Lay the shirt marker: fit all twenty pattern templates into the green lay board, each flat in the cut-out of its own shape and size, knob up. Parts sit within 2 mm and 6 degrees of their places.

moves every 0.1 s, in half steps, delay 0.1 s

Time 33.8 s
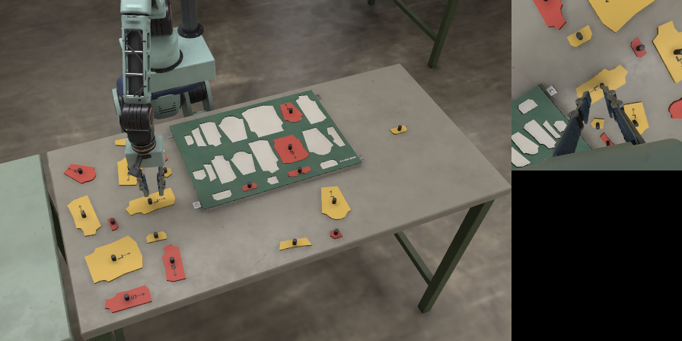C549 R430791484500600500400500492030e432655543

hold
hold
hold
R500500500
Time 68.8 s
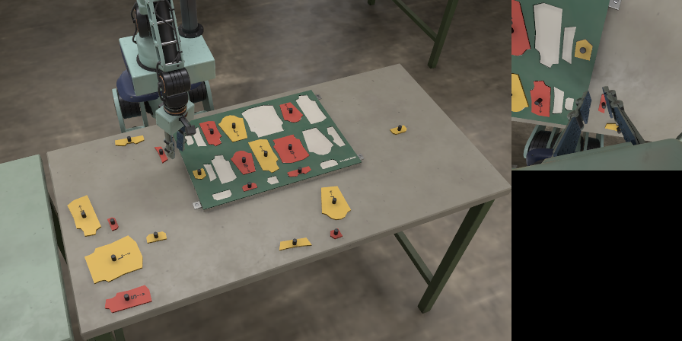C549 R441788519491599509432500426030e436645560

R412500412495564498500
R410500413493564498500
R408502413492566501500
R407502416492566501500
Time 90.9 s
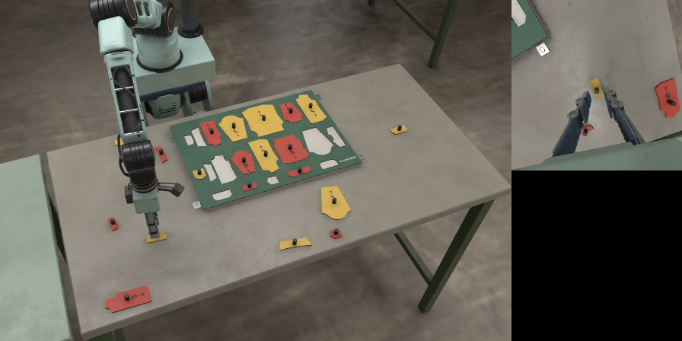C549 R435792453499600500518500402030e418674525

R503524501
R500526500
R500522500
R500514500
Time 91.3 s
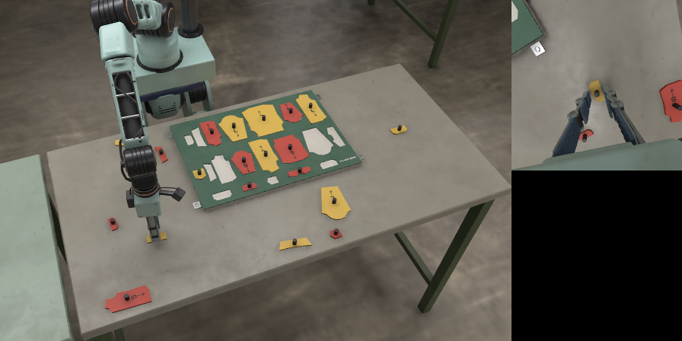C549 R435797454499600500518500402030e419676523

R500508500500500500470
hold
hold
hold
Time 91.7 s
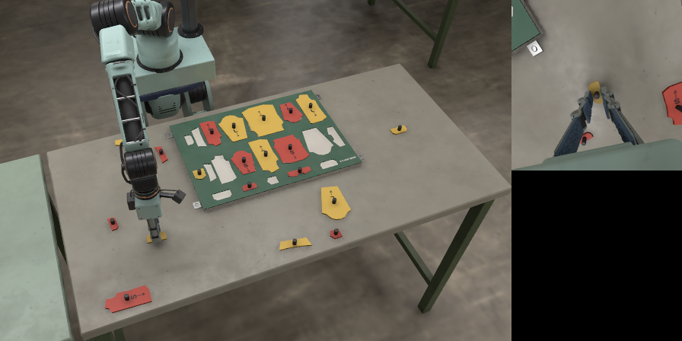C549 R435799454499600500518500402015e419677522

hold
hold
R500488500
R501466502500502500500
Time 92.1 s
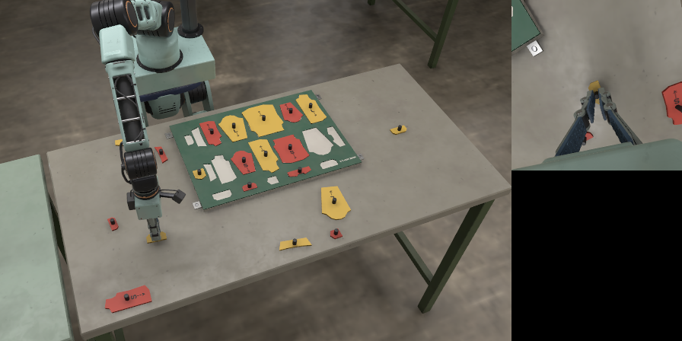C549 R435799454499600500518500402011e419677522

R510448509500520500500
R527442522500552500500
R539454533500576500500
R543478538502586499500
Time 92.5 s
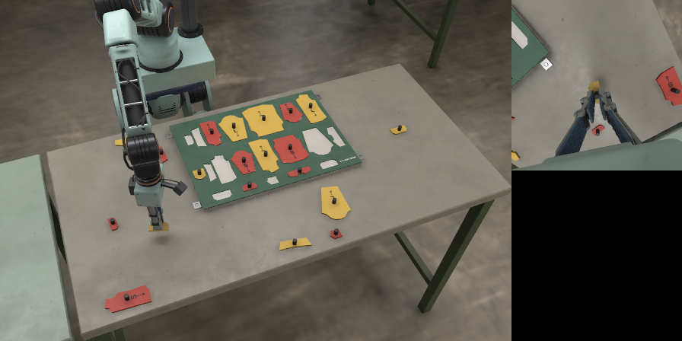C549 R439788457500600499492499400011e421670527

R545494537502590499500
R547500539502592499500
R547500539502592499500
R545500537502592499500
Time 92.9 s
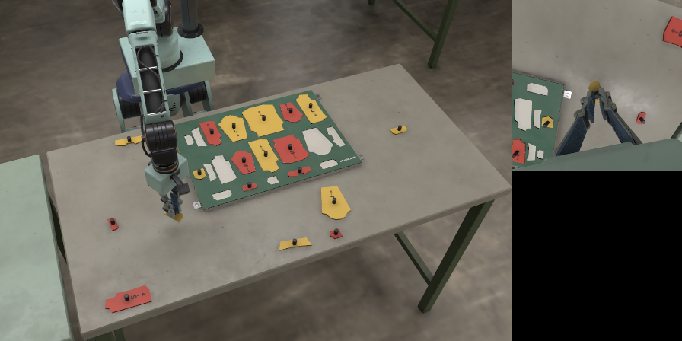C549 R449786465500600500431500427011e431664532

R545500537503590501500
R547500537501590502500
R547500537500590500500
R547500537500592500500
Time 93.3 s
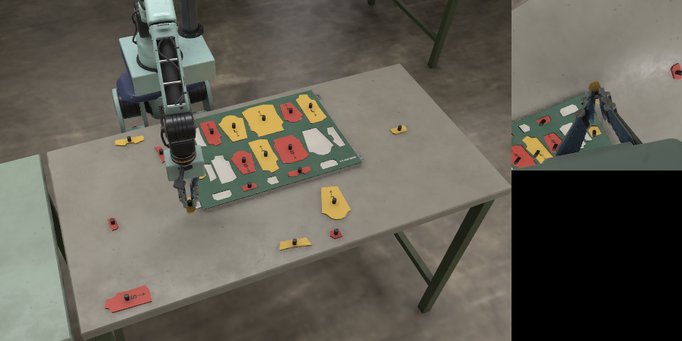C549 R459786473500600500401500487011e442661538

R544500535500592500500
R547500537500592500500
R544500535500590500500
R545500537500592500500
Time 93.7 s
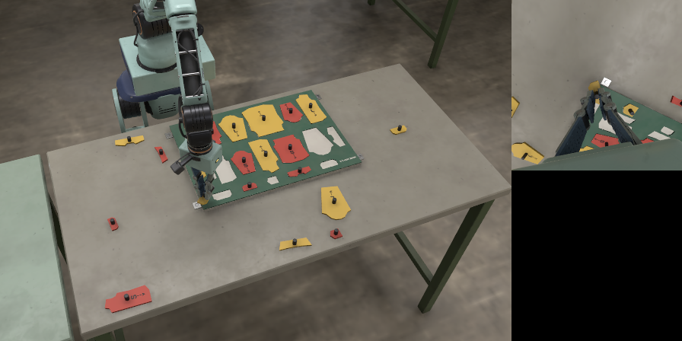C549 R469786480500600500415501552011e452659544

R543506534500588500500
R538514529501578502500
R527524522500560500500
R518532515500536500500
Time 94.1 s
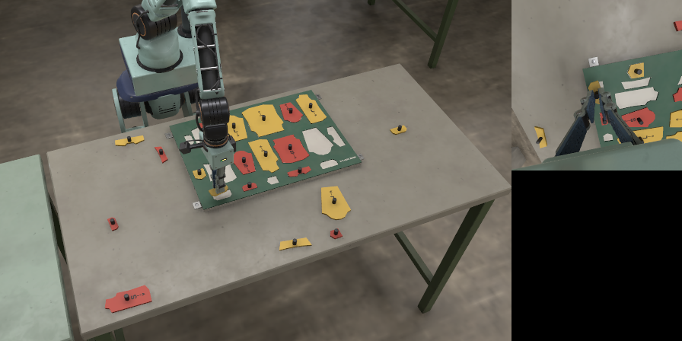C549 R478788487500600500461500592011e462659550

R507528508500518500500
hold
hold
R500500500
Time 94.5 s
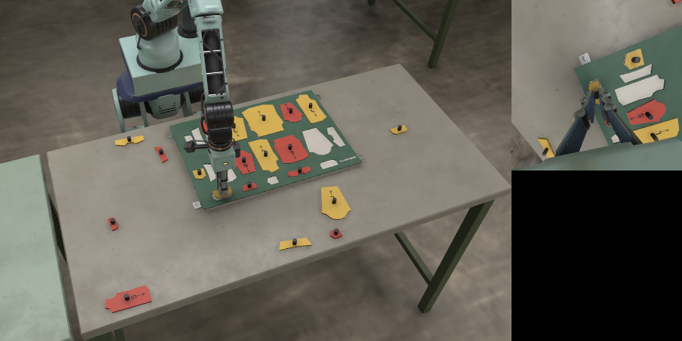C549 R480793489500600499473501596011e466661550

hold
hold
R498504501
R498510501
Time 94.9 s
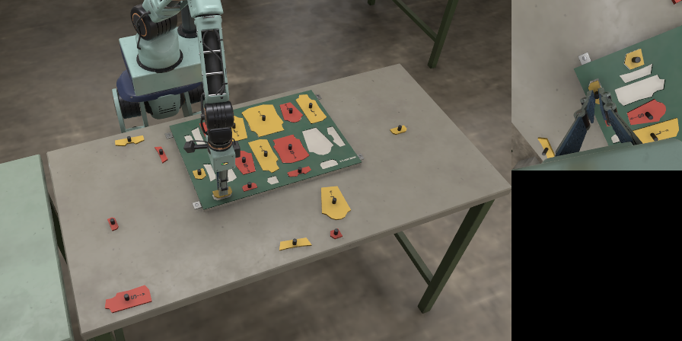C549 R480793489500600499473501596011e466661550

R500512500
R499508498
R499508498
R500510500
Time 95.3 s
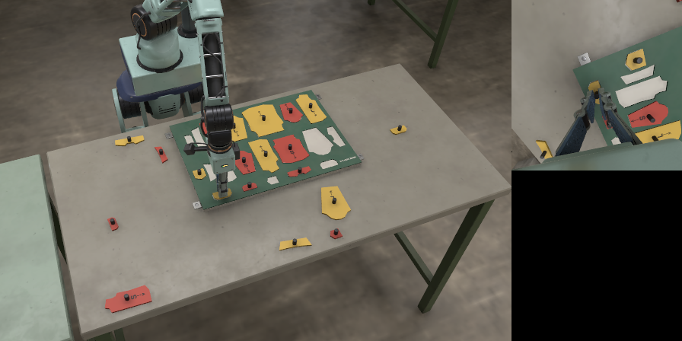C549 R480795489500600499473500596011e467662549

hold
hold
R500502500500500500510
R500502500500500500509
hold
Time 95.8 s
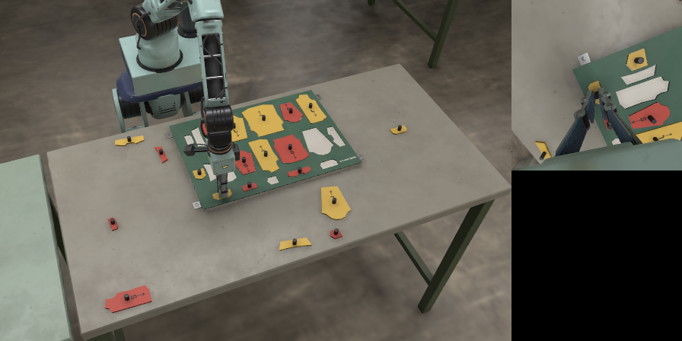C549 R480796489500600499473501596011e467663548

hold
R500496500
R497480499
R490462491500494500500
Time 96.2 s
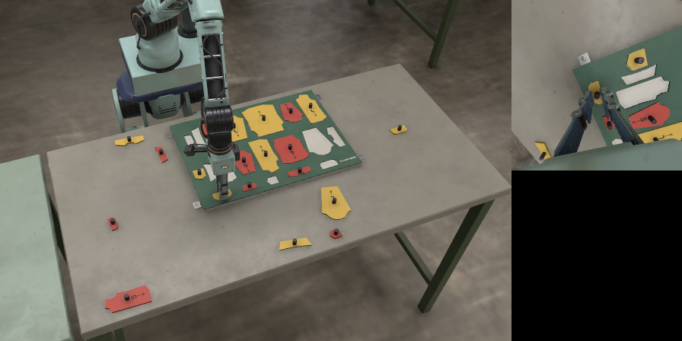C549 R480796489500600499473501596020e467663548

R459462461499476503500
R427472430498458507510
R412488412496448508500
R411496404496444508500
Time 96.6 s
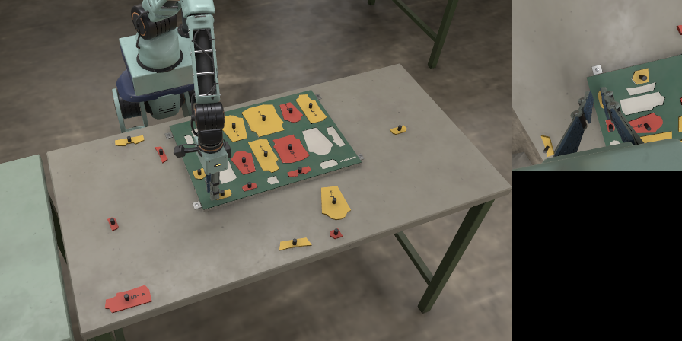C549 R471789481498600498456500590020e461661547

R414500399494442508500
R414500392492442507500
R423500394491442505500
R423500389491440503500
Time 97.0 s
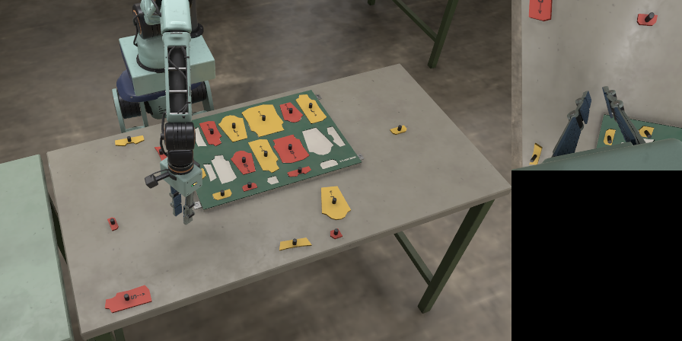C549 R452788459494600493423500564030e451667535

R429502387489440504500
R431500382489438504500
R439500379488434502500
R444502382487434500500
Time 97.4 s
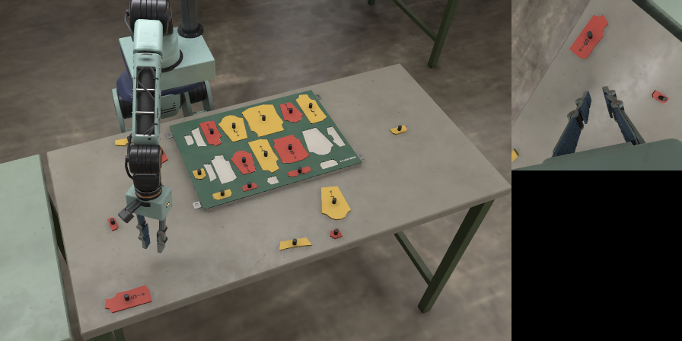C549 R435788435495599484403499524030e437677523

R452506394487440498500
R463510411489450498500
R476514438490464497500
R489518462493478498500
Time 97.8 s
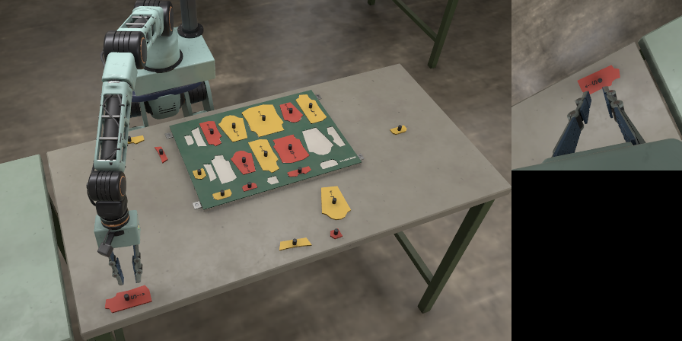C549 R424789413504597477402500479030e423696513

R499510484496490499500
R501504496
hold
hold
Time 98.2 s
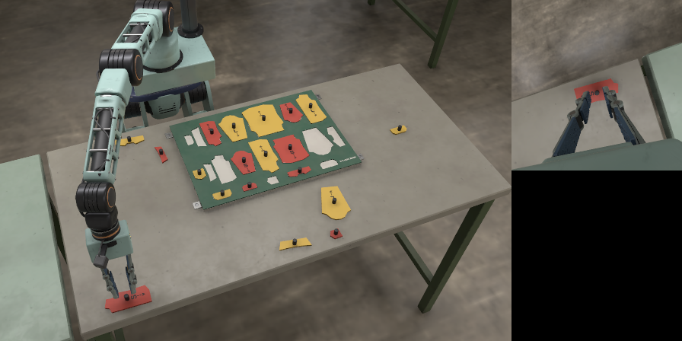C549 R422792408507597475405500469030e420704511

hold
hold
R504498499
hold
hold
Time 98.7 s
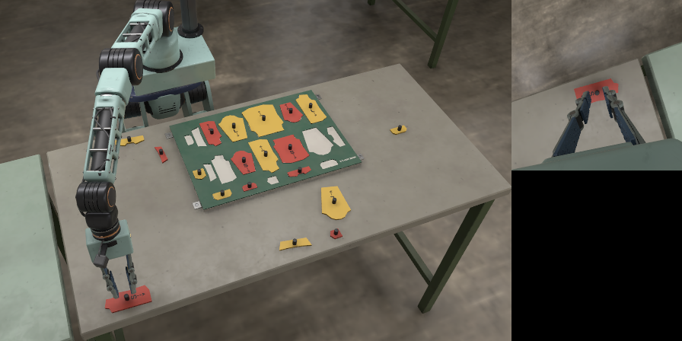C549 R422792408507597475405500470030e420704511

hold
R500510500
R500522500
R500528500
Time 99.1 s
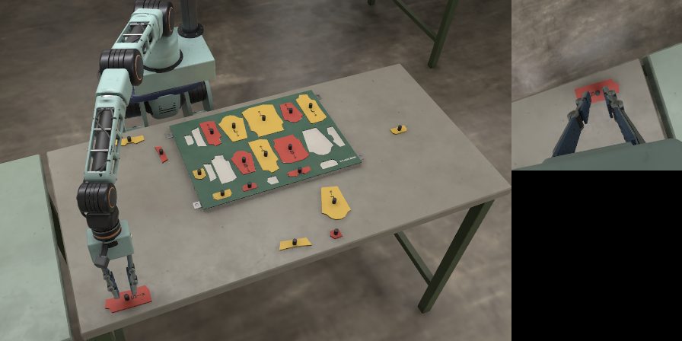C549 R423793408507597475405499470030e420704510

R500526500
R500520500
R500512500500500500470
hold
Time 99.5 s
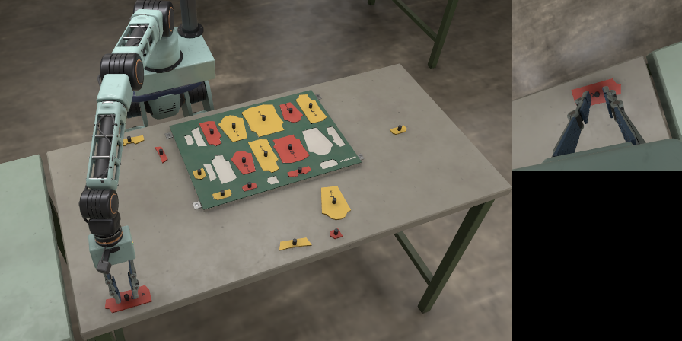C549 R423798408507597475405500470030e420707510

R500502500
hold
hold
hold
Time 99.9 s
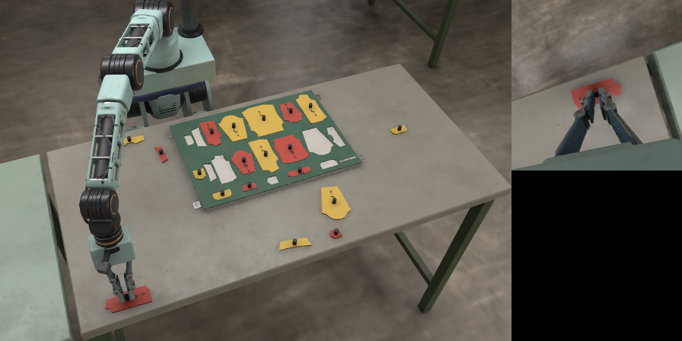C549 R423798408507597475405499470011e420708510

R500498500
R500480500
R504458505500502500500
R519444529500514500500
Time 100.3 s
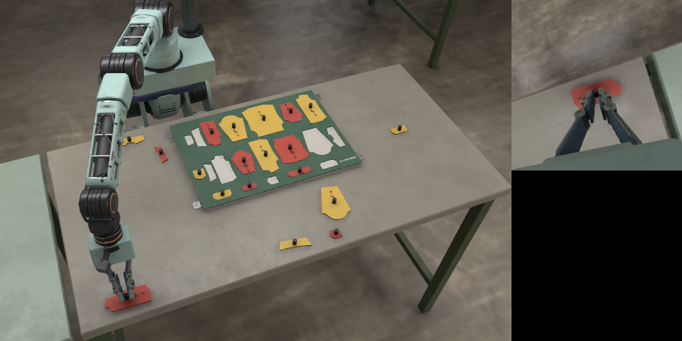C549 R423796408507597475405499470010e420707510

R535444558500528500500
R549462587501540502500
R556484607503546501500
R560498619504550499500
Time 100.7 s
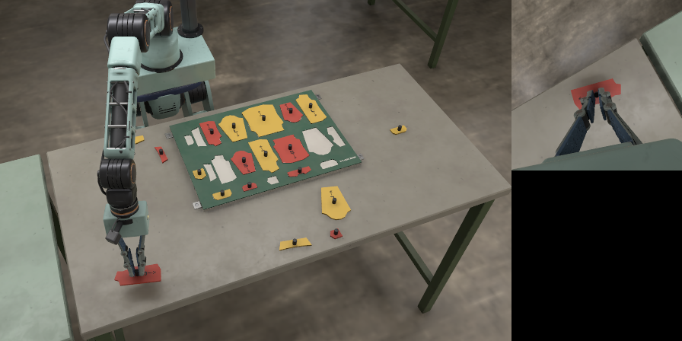C549 R431786421502596473400499492010e427684518

R559500621504552499500
R558502624504552501500
R560502623503550501500
R559502621503548501500
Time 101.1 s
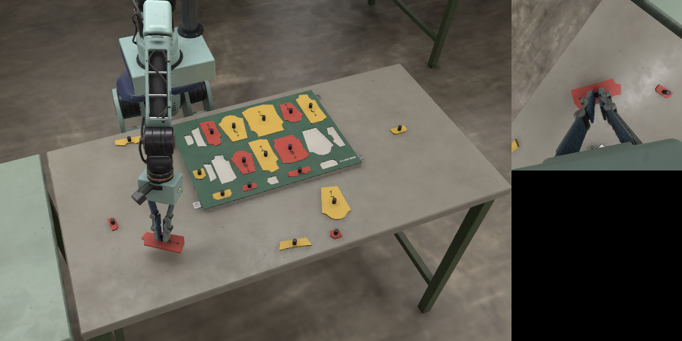C549 R444786447493596474405501530010e444666533

R559502619504546501500
R559502619504546501500
R559502619503546501500
R561502621503546501500
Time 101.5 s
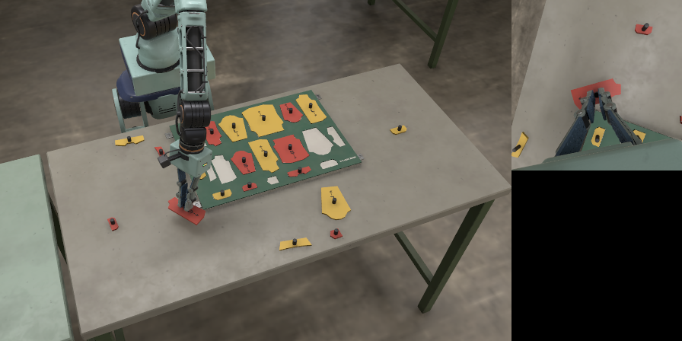C549 R458786473485597479421501561010e460658549

R561500621503546501500
R560502619503544501500
R560504617503542501500
R556512605503538501500
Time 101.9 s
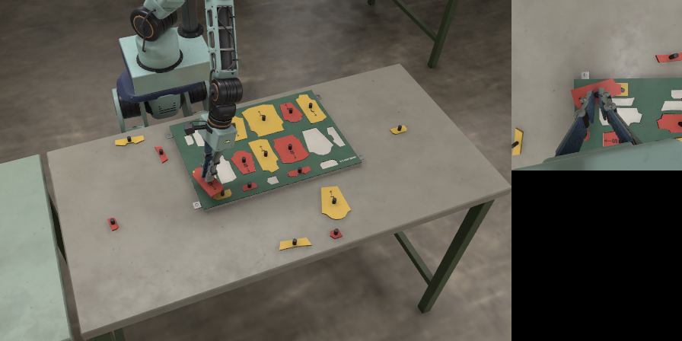C549 R471786498479597485445501583010e472655566

R549520591500534500500
R533528558500522500500
R517530530502512499500
R508522510
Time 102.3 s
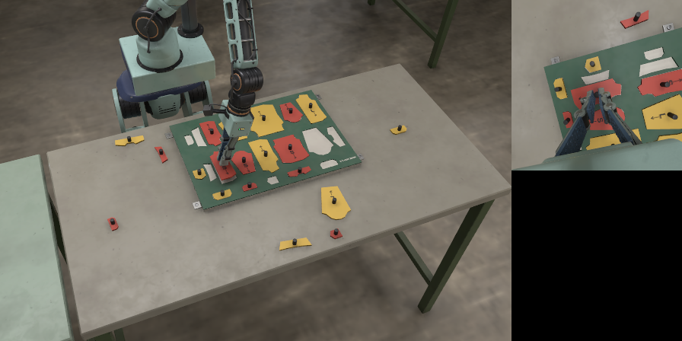C549 R481790515476596490463501593010e480656577

R501508502
hold
R500500500
hold
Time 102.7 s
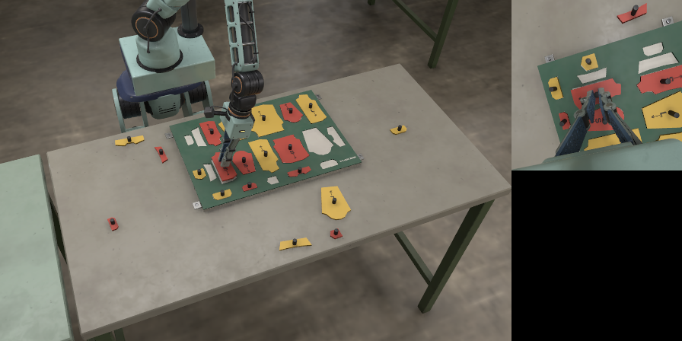C549 R481792516476597491465500594010e481658576

R500504500
R496508501
R496508501
R498508501
R500508500
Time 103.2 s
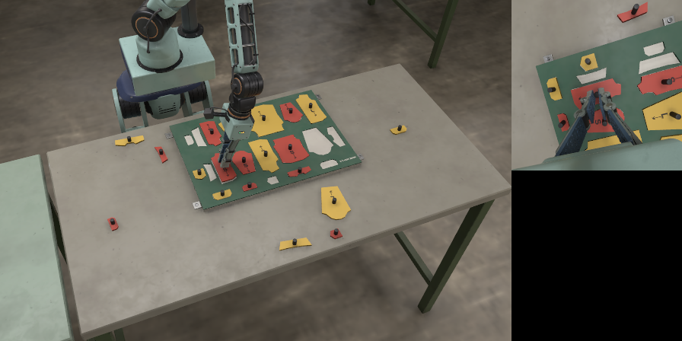C549 R480794516476597491465500594010e481658576

R501510497
hold
R500502500
hold
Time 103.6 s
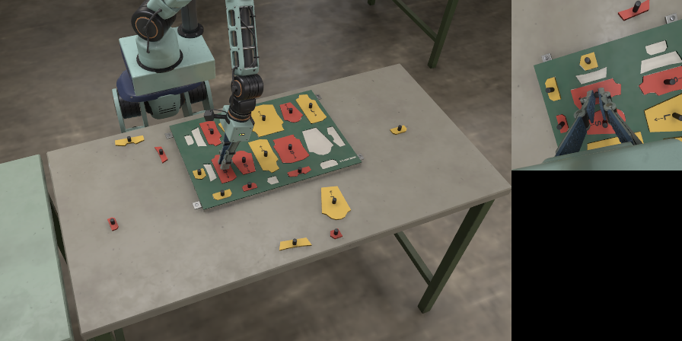C549 R481795516476597491465500593010e482659575

hold
R500502500500500500510
hold
R500500500
hold
